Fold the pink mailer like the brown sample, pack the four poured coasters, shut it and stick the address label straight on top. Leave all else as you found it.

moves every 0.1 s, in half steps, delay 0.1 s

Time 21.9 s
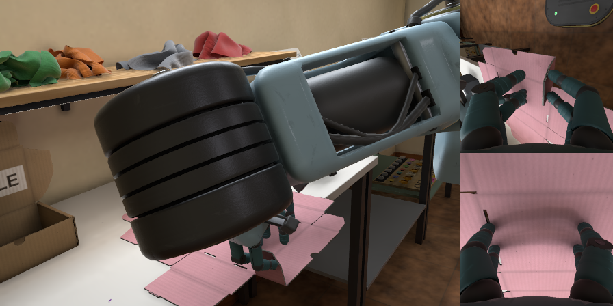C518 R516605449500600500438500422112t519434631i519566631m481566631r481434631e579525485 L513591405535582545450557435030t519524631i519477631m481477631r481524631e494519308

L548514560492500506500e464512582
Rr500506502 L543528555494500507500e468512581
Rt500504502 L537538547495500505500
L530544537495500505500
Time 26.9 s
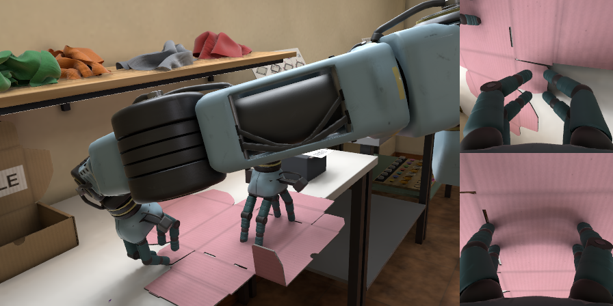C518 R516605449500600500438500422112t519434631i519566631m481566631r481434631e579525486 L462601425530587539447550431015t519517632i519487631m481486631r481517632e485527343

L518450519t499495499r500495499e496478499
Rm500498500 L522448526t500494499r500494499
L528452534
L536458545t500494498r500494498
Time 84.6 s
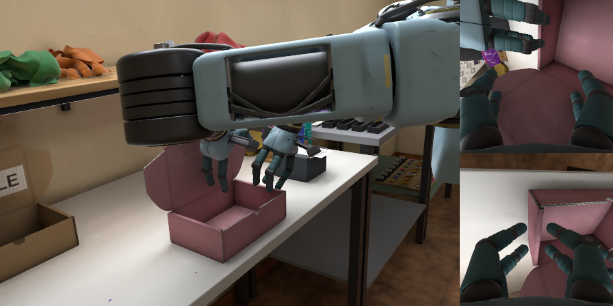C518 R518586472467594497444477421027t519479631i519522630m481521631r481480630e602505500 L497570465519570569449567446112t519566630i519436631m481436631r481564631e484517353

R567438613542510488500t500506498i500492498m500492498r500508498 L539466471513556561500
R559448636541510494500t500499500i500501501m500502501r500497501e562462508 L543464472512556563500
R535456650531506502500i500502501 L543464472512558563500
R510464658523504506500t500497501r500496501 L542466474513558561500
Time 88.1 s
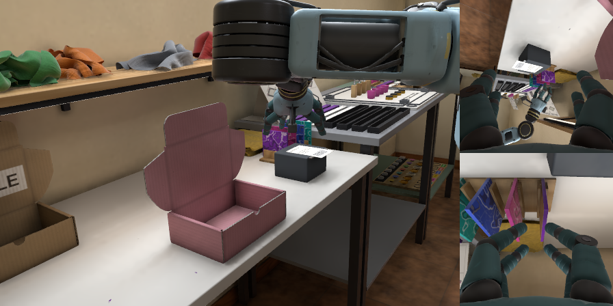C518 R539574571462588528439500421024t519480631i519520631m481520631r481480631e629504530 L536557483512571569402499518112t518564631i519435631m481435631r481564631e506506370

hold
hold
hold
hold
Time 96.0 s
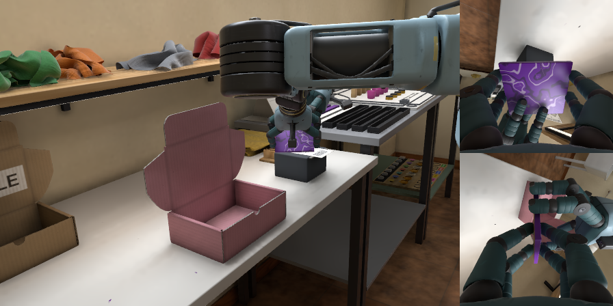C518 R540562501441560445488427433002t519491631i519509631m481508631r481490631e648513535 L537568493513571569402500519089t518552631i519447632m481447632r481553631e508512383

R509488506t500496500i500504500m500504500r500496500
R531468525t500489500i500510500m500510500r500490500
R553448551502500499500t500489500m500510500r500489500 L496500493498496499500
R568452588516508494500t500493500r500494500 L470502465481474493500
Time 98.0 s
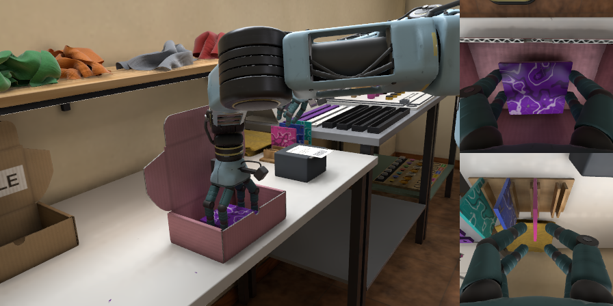C518 R544574577462588528440500420025t519479631i519520631m481520631r481479631e634506533 L497600452501600500437500422089t518552631i519446632m481447632r481553632e508514382

L501520498t500489501i500516501m500516501r500484501
Lt500496501i500505501m500505501r500495501
Lt500501500i500499500m500499500r500501500
Lt500503500i500497500m500497500r500503500
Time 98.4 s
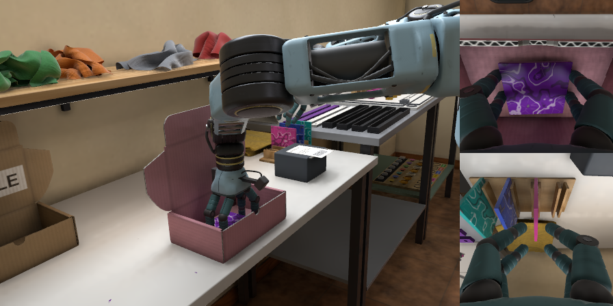C518 R544574578463588528439500421025t519479631i519520631m481520631r481479631e634506533 L497604452500600500437500422091t518553631i519446631m481446632r481553631e508517383

Lt500505500i500495500m500495500r500505500
Lt500513500i500489500m500489500r500512500
Lt500510500i500492500m500491500r500509500
Lt500506500m500495500
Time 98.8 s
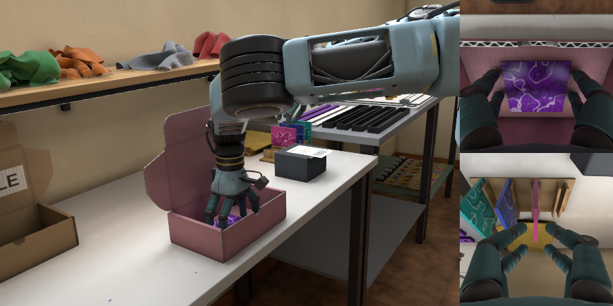C518 R544574577463588528439500421025t519479631i519520631m481520631r481479631e634506533 L497604452500600500437500422109t518562631i519438631m481438632r481562632e508517383

hold
hold
R498518499500502500500 L502474499
R495540503 L502446499
R490556506500504500500 L506408502e496458484
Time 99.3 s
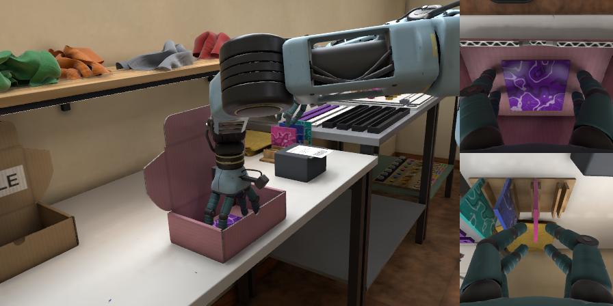C518 R544576578463588528439500421025t519479631i519520631m481520631r481479631e634507533 L497602452500600500437500422112t518565631i519435631m481435632r481565631e508517382

R490560508t500506500i500496501m500495500r500505500 L513380507506506502500e498446477
R493546504 L534370521521526508500e499442465
R498532501t500506500i500495500m500495500r500505500 L555372533536550514500
R500516500t500506500i500494500m500495500r500505500 L578386550549568519500
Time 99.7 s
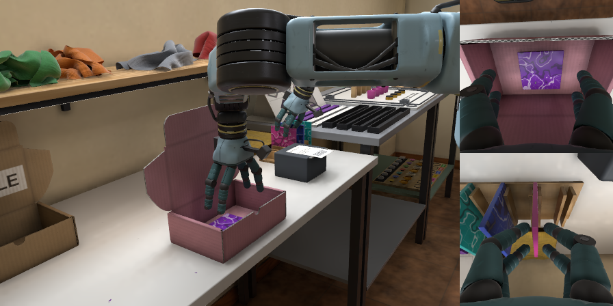C518 R542585579463589529438500422017t519484631i519517632m481516631r481483631e629511532 L500585454498600506432503427112t518565631i519435631m481435632r481565631e508509378

R501510498t500506500i500494500m500495500r500505500 L593400562556576521500
R501510498t500506500i500494500m500495500r500505500 L603416573560580522500
R500510500t500506500i500494500m500495500r500505500 L609428582561580520500
Rt500501500i500494500m500497500r500505500 L612436585561582520500e499506496
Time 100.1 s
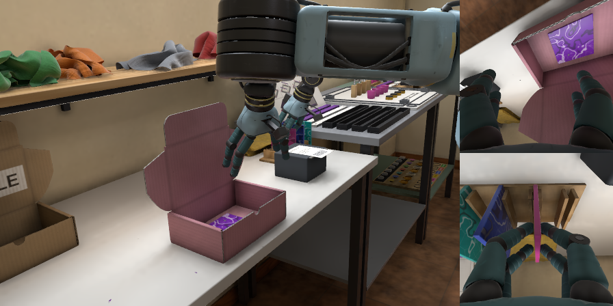C518 R542587579463588529438500422005t519490632i519511632m481512631r481488631e628513532 L514569465495593537408510462112t518565631i519435631m481435632r481565631e508505370

R501494498i500499500m500500499r500505500 L611442587561580520500e498510508
R506452491498498501500t500505498i500495498m500496498r500503499 L601448578555572519500e498512516
R513404481493496504500t500511496i500488494m500488495r500510495 L585458564546560514500e499514520
R530372458483490510500t500515493i500481490m500480491r500516491 L558470540532540511500
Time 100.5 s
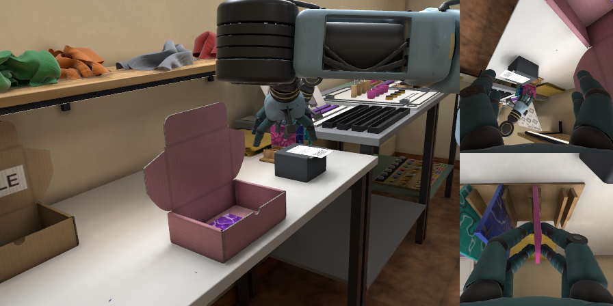C518 R542584579463588528438499421003t519491632i519511632m481511631r481491632e628513532 L530560479507578563400504505112t518565631i519435631m481435632r481565631e508506370

R541368432472482513500t500515492i500478488m500479489r500518490
R545394398465478516500t500514493m500480490e598468511 L515492506
R542426372462474519500i500479489
R537456351460474518500
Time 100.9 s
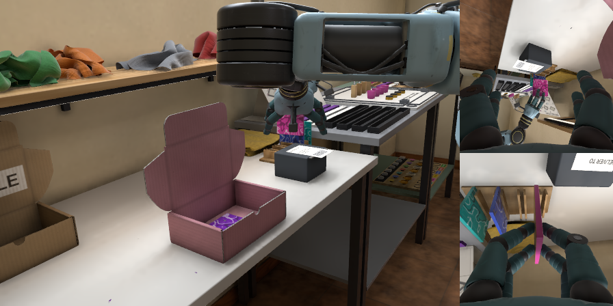C518 R548566568455588513445484418001t519493631i519510632m481509631r481492631e642505534 L536557483513571569402500519112t518565631i519435631m481435632r481565631e508507372

R532472339460474518500
R532480333458474518500
R530482332458474518500
R515486334458472520500e540516496
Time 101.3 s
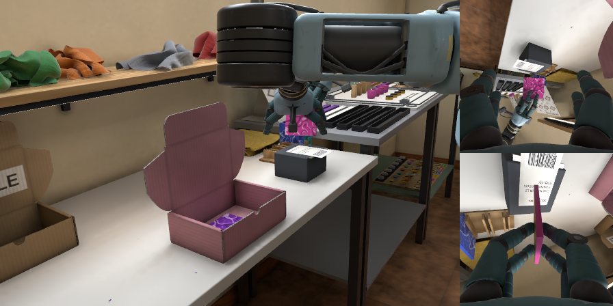C518 R552561543446583488459462417001t519493631i519510632m481509631r481492631e656506535 L536557483513571569402500519112t518565631i519435631m481435632r481565631e508507372

R495492339458472518500e508518500
R464500346458472518500e470518504
R437508353458474518500e438528508
R428512371462478517500e428530506
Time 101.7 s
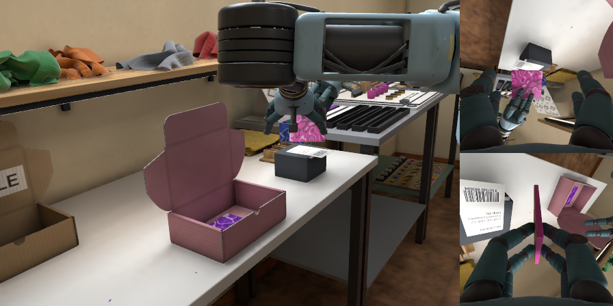C518 R551560518442572463476441423001t519493631i519510632m481509631r481492631e659509534 L536557483513571569402500519112t518565631i519435631m481435632r481565631e508507372

R435510394469482515500e431532502
R457506429479488511500e448522501
Re473516499
hold
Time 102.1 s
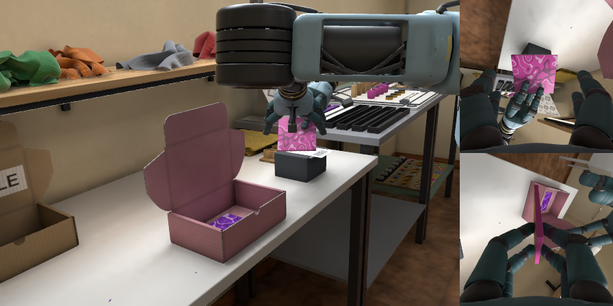C518 R541562502442561446487428432001t519493631i519510632m481509631r481492631e649513535 L535557483513571569402500519112t518565631i519435631m481435632r481565631e508507372

hold
hold
hold
L505522520
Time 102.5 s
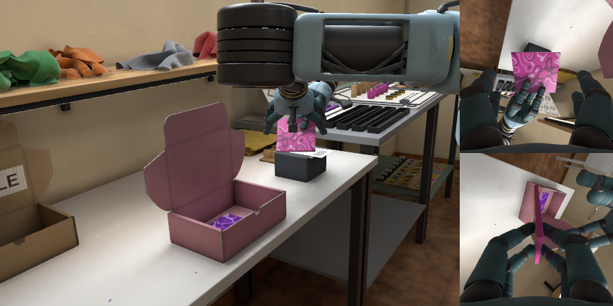C518 R540562501442560445488427433001t519493631i519510632m481509631r481492631e648514535 L536557483513571570402500519112t518565631i519435631m481435632r481565631e508507372

L510542540
L514552549
L512550547
L511538536
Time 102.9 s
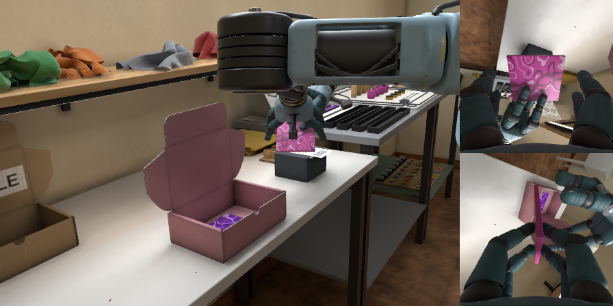C518 R540562501442560445488427433001t519493631i519510632m481509631r481492631e648514535 L537563489513571569402500519112t518565631i519435631m481435632r481565631e508509377

L510528525
R501498496 L507518514
hold
Rt499513494i500478488
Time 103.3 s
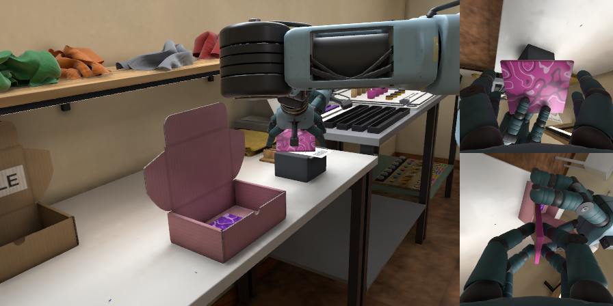C518 R540562501442560445489427433001t519493631i519510632m481509631r481492631e648514535 L538567493513571569402500519112t518565631i519435631m481435632r481565631e508512383

Lt500495500i500505500m500504500r500496500
L501498498
L501498498r500496500
Lt500496500i500504500m500503500r500496500
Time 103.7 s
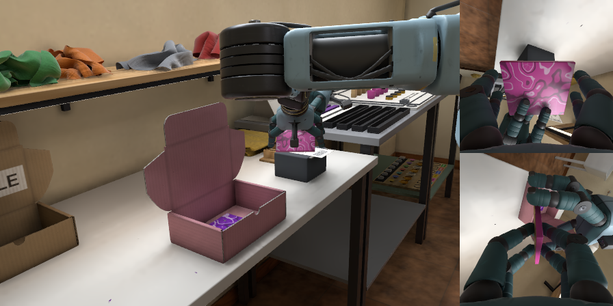C518 R540562501442560445489427433001t519492631i519510632m481509631r481492631e648514535 L538568493513571569402500519105t518560631i519439631m481439632r481561632e508512384

Lt500496500i500504500m500503500r500496500
Lt500496500i500504500r500496500
Lt500496499i500504499m500503499r500497499
Lt500496499i500504499m500503499r500497499
Lt500501500i500504500m500503500r500496500
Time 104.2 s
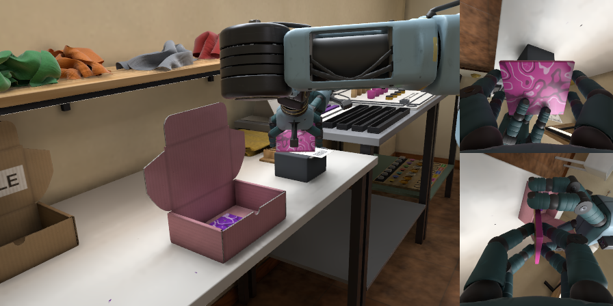C518 R540562501442560445489427433001t519492631i519510631m481509631r481492631e648514535 L538568493513571570402500519095t518556631i519444631m481442632r481556632e508512384

Li500501500m500504500r500495500
Lm500505500r500499500
hold
Lt500496501i500506501m500504501r500494501
Lt500490501i500515502m500512502r500485502
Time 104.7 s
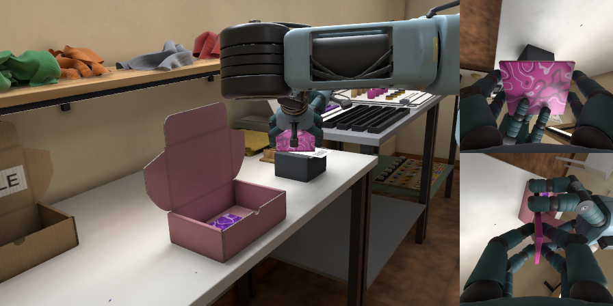C518 R540562501442560445489427433001t519492631i519510631m481509631r481492631e648514535 L538568494513571569402500519093t518556631i519447631m481447631r481555631e508512384

Lt500485501i500523501m500520501r500476501
Lt500486501i500523501m500522501r500475501
Li500523500m500522501
hold
Lr500477501
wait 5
R502498499t500507498i500488495m500490496r500510496
R504496501t500499500i500499500m500499500r500500499
R504494501t500498500i500502500m500502500r500498500
R509490506t500496500i500504500m500504500r500496500
R530468527t500489499i500510499m500510499r500490500
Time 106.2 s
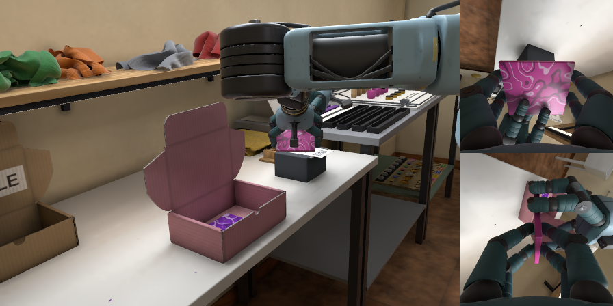C518 R541562501442560445489427433005t519490632i519511632m481511631r481490631e648514535 L538568494513571570402500519089t518553631i519448631m481448632r481553631e508512384

R553448551502502499500t500489499i500510499m500511500r500489500 L496500493496496499500
R566452586514508495500t500492499i500506499m500506500r500493500 L470504465481476493500
R567470613526514488500t500498500e560474493 L441508433462450486500
R556490633535520484500e541472494 L415512407449432480500e498468468
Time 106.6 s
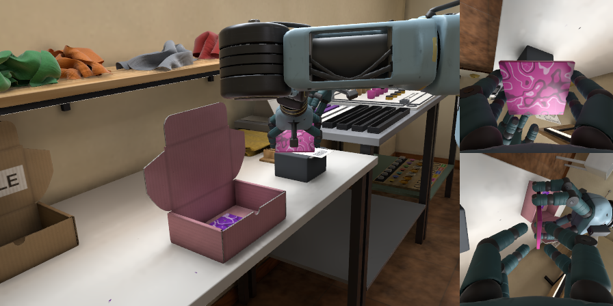C518 R547556508441561447487428431024t519480631i519520631m481520631r481480631e655512535 L537568492512573568401501516089t518553631i519448631m481448632r481553631e508512383

R543506644538524481500 L402514393442422478500e499462471
R525522647541524480500 L397514390438418477500
R510534651542526480500 L397514390436416477500
R499542653542526480500 L395514389436416477500
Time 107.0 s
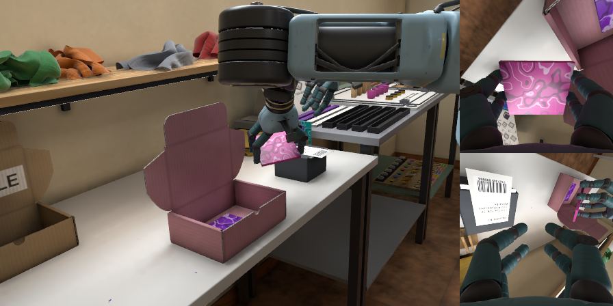C518 R554556530442574466473444422024t519480631i519520631m481520631r481480631e661509534 L522571477498589546404511475089t518553631i519448631m481448632r481553631e508507378

R493546651542526480500 L396518392438418477500
R491548651545526479500 L406534403445430481500
R491548651545526479500 L418558418454444486500e500516516
R491548651544526481500 L439592440470464490500e500528525
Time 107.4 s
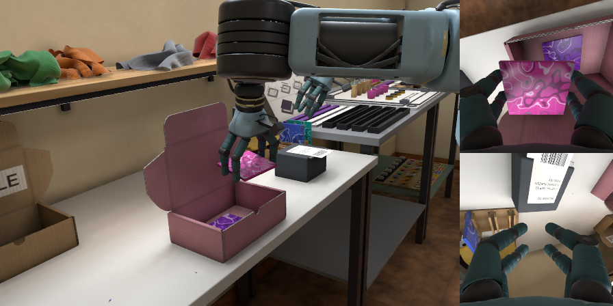C518 R553563555448585491458465416024t519480631i519520631m481520631r481480631e655508535 L506574460497599514425507434089t518553631i519448631m481448632r481553631e508506377

R492548649544526481500e416502496 L460618463
R494544633540524484500e419504493 L478622480
R494534610535520486500e426506491 L490608491
R498520572525514490500e448510493 L498586493
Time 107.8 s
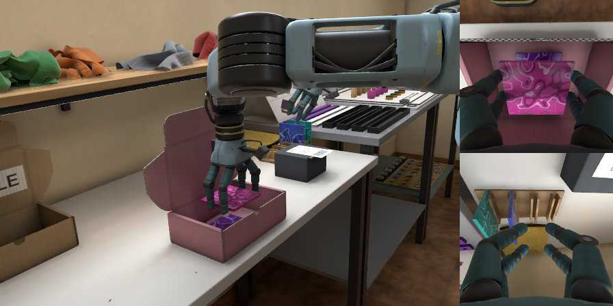C518 R552571579458589517444489418024t519480631i519520631m481520631r481480631e643508535 L497591453501600500437501423089t518553631i519448631m481448632r481553631e508511380

Re468510496 L501564496
L503540497
Lt500490501i500517501m500516501r500483501
Lt500497501i500506501m500505501r500494501
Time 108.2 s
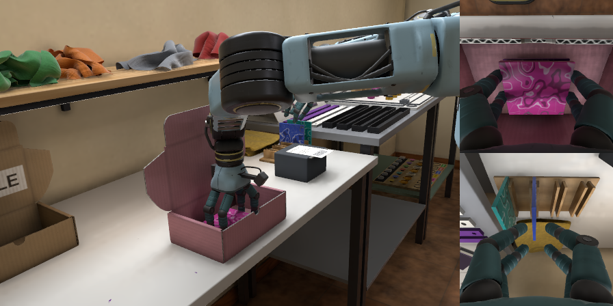C518 R552574588463588528439500420024t519480631i519520631m481520631r481480631e638509534 L497603452501600500437500422089t518553631i519448631m481448632r481553631e508516383

Lt500501500i500499500m500499500r500501500
R501500498 Lt500503500i500497500m500497500r500503500
L501498498t500505500i500495500m500495500r500505500
Lt500511500i500488500m500489500r500511500
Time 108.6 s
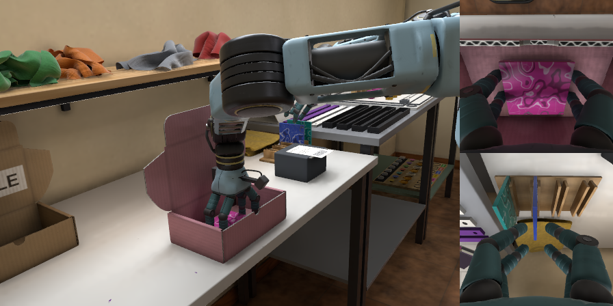C518 R552574588463588529439500421024t519480631i519520631m481520631r481480631e637509534 L497604452500600500437500423093t518555631i519446631m481446631r481555631e508517383

Lt500508500i500490500m500491500r500509500
Li500494500r500505500
hold
hold
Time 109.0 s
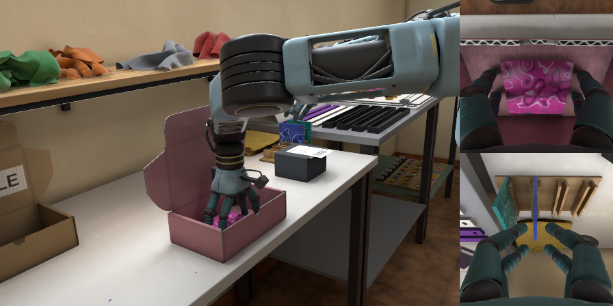C518 R552574588463588529439500421024t519480631i519520631m481520631r481480631e637509534 L497603452500600500437500423112t518565631i519435631m481435631r481565631e508517383

R500518500 L501474498
R497538503500502500500 L502448499
R495556505 L506410502502500501500
R495560505500504500500t500505500i500496500m500495500r500505500 L514382508505506503500
R498548501 L534370521521526508500
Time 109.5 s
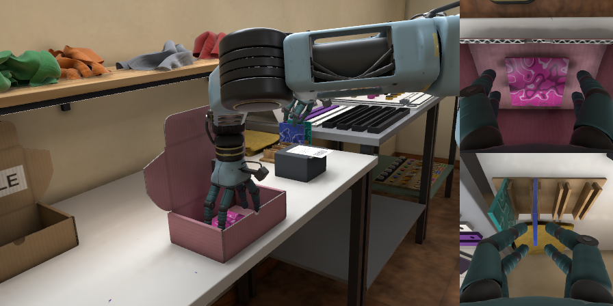C518 R551579589463588529439500421024t519480631i519520631m481520631r481480631e635512534 L497597452500600500437500423112t518565631i519435631m481435631r481565631e508514381

R500530500t500505500i500496500m500495500r500505500 L555372535538550514500e500456446
R500516500t500505500i500496500m500495500r500505500 L578386550549568517500e502464447
R501510498t500505500i500496500m500495500r500505500 L591402561556576521500e503476451
R501510498t500505500i500496500m500495500r500505500 L603418573558580522500e502488468
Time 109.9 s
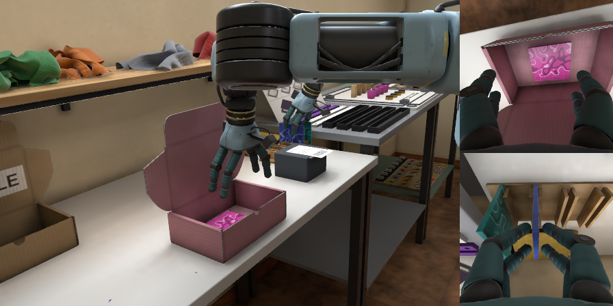C518 R551586590464588529438500422014t519486631i519516631m481515631r481485631e633515533 L504577458496599517422507438112t518565631i519435631m481435631r481565631e508507373

R500510500t500505500i500496500m500495500r500505500 L609430581561580520500
R501506498t500505500i500496500m500495500r500505500 L612436585561580520500
R501492496499500502500t500500499i500496500m500499500r500505500 L612442585561580520500
R507446487495498503500t500502499i500499500m500498499r500501499e519470507 L600448576555572519500
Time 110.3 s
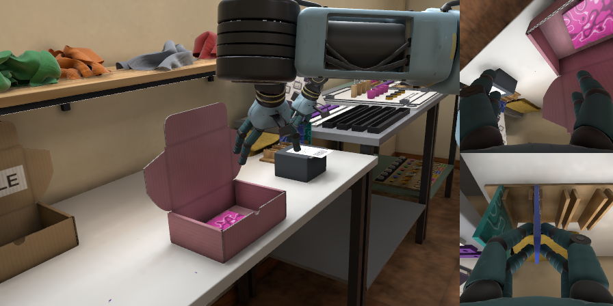C518 R550587590463588529438500422005t519491632i519512631m481511632r481490631e632516533 L520565471499588548403510479112t518565631i519435631m481435631r481565631e508505369

R517396475490494506500t500507497i500493497m500490496r500508496e544448512 L585458564546560514500
R530364450481488509500t500512495i500486493m500482491r500515492 L558470540533540509500
R540364418472482513500t500514494i500481491m500478489r500519490
R534396379465478516500i500481490r500519490
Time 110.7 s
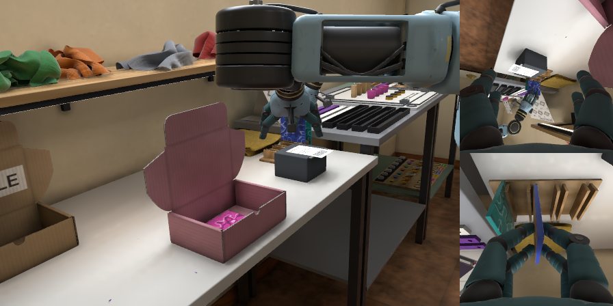C518 R552576587461589525440495420002t519492631i519511631m481510631r481492631e638510534 L534558482512573567401502515112t518565631i519435631m481435631r481565631e508507371

R521434348462476517500
R510462329460474518500 L500500500
R504476319460474518500e559506497
R504482313458472518500e551506495
